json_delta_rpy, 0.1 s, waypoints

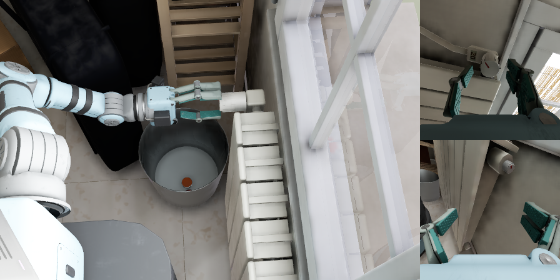R 375 -382 664, 61 73 -29, 78 -52 34, 120. L 336 455 730, 100 0 0, 0 26 97, 69. Camera 286 -86 1844, 3 38 -93, 100 -7 0

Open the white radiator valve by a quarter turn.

{"right": {"position": {"x": -0.1, "y": 0.0, "z": 0.1}}, "left": {"position": {"x": 14.6, "y": 0.4, "z": 0.8}, "rotation": {"roll": 0.1, "pitch": -0.2, "yaw": 0.1}}}
